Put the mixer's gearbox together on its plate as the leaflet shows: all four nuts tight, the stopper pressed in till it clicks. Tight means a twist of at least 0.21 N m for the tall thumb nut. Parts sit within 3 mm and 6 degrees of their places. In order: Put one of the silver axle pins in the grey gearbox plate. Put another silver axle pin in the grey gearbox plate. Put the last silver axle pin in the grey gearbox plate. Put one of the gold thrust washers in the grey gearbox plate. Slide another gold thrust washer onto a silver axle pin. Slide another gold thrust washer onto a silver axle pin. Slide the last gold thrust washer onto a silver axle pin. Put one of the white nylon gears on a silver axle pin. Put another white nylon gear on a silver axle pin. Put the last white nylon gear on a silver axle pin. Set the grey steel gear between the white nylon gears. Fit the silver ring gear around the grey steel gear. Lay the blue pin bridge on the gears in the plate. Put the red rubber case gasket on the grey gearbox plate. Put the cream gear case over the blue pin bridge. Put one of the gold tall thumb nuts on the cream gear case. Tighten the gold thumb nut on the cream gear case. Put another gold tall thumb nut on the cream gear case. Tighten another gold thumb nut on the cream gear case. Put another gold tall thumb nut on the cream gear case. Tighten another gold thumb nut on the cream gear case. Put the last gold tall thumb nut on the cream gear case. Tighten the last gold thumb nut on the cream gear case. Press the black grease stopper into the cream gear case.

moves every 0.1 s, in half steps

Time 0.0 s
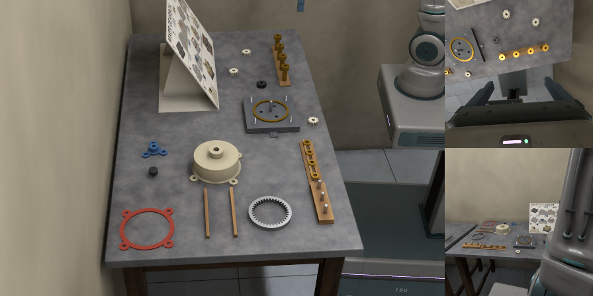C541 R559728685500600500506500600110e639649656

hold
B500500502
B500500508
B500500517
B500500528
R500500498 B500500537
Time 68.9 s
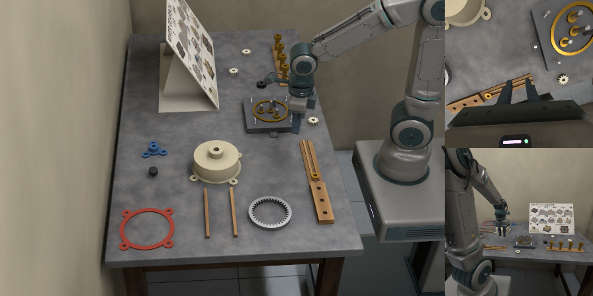C541 R550772577500600501517499598027e626669574

R537510387498428501500
R536516390498430501500
R532526402498438501500
R527532418499448498500
R515534450499468498500
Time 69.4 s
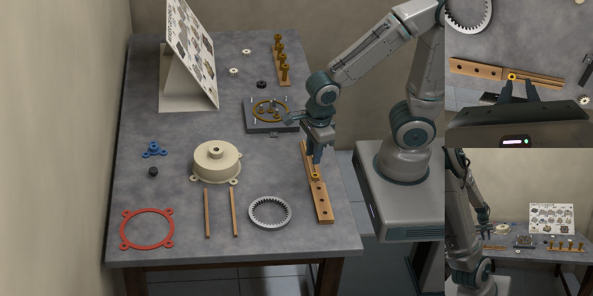C541 R559777551500600500462499592027e629669572

R508530477499486498500
R502524495
R500514500498500501500
R498506501
hold
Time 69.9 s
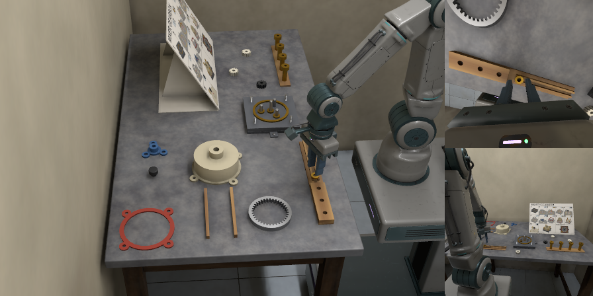C541 R560782548500600500456500590027e625669572

hold
hold
hold
R500514500500500500503
R500528500
R500532500
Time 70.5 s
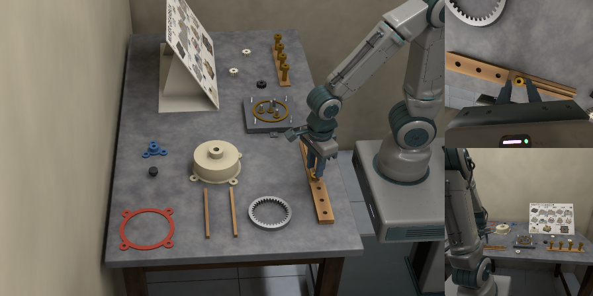C541 R560785548500600500456500590030e623670572

R498524501
R500514500
R500510500
hold
hold
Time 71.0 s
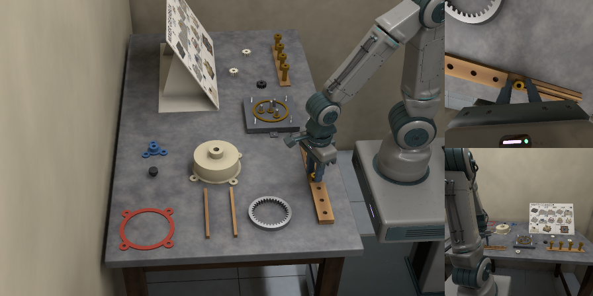C541 R560789548500600500456500590030e619670573

hold
R500500500500500500487
hold
hold
hold
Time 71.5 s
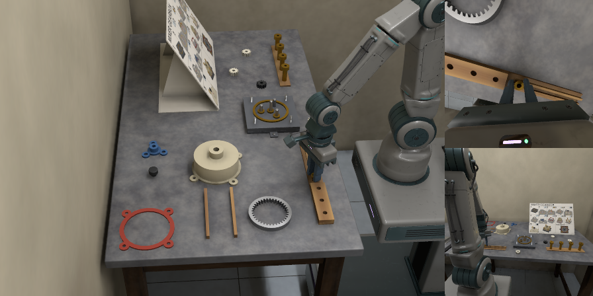C541 R560789548500600500456500590020e619670573

hold
hold
R500478500
R498458505
R493448525500494500500
R486454549500488500500
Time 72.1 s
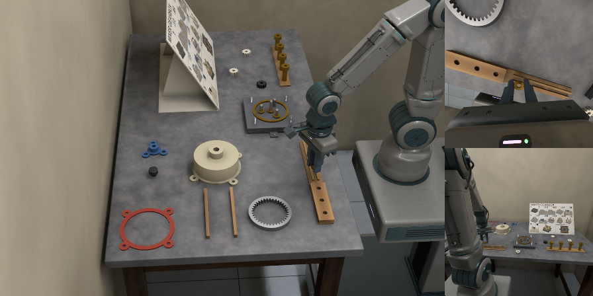C541 R559781551500600500453500589020e625669573

R477460577500482500500
R474466595500478500500
R470474606502474499500
R470482609502474499500
R468486610502474499500
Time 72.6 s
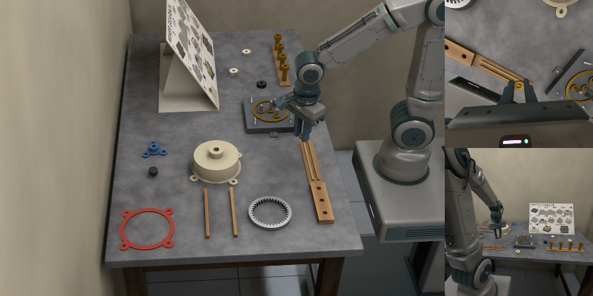C541 R552774576500600499437501577020e627669574

R468488610500474500500
R468488610501474502500
R470486609503474501500
R470488609502472499500
R468490610502472499500
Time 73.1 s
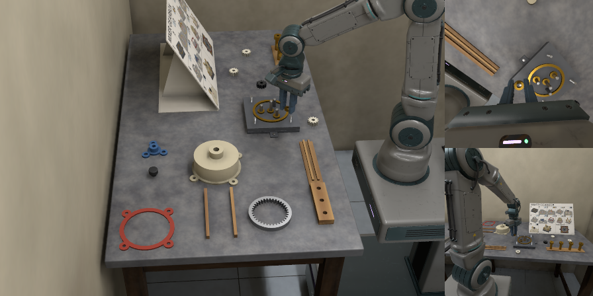C541 R544771603500600499420501560020e618670579

R468498610500474500500
R470506606501476502500
R476518587501480502500
R483526563503484501500
R491530533
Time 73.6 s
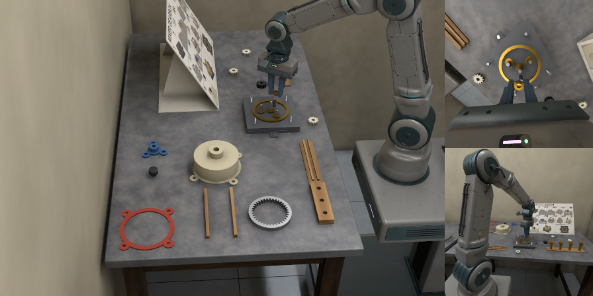C541 R538774624500600500411500546020e606673587

R495528512
R500520500500500500500
R501512497
R500506500
hold
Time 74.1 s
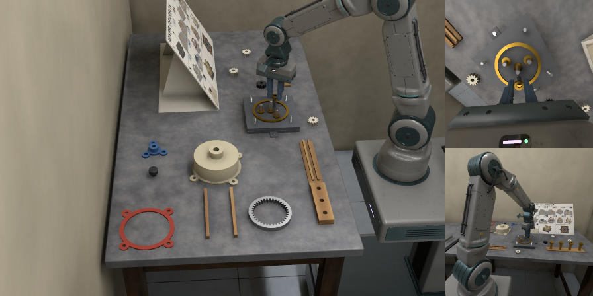C541 R537778625500600500411500545020e603674589

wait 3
R500502500
R499506498
R499508498
R499510498
R500510500
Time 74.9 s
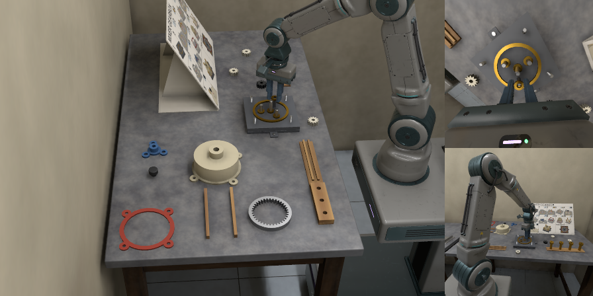C541 R537780625500600500411500545020e602674589

R500512500
R500510500
R500510500
R500510500
R500512500
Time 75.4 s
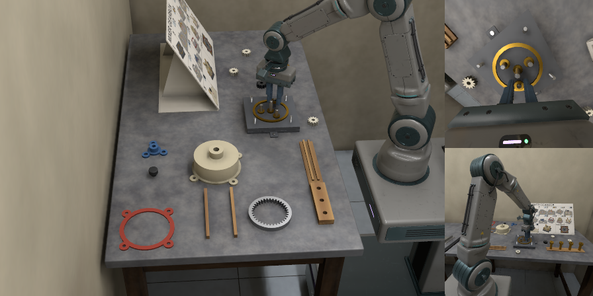C541 R537783625500600500411500545020e601675590

R500510500
R500510500
R500510500
R500510500
R500510500
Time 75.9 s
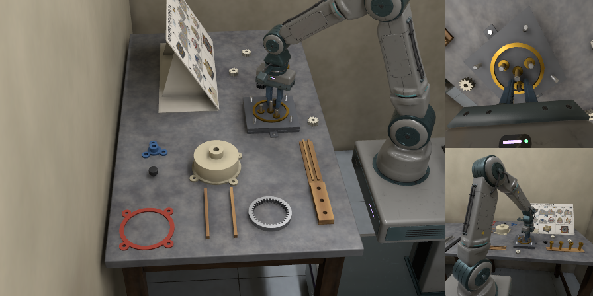C541 R537785625500600500411500545020e599675590

R500510500
R500510500
hold
hold
R500502500500500500507
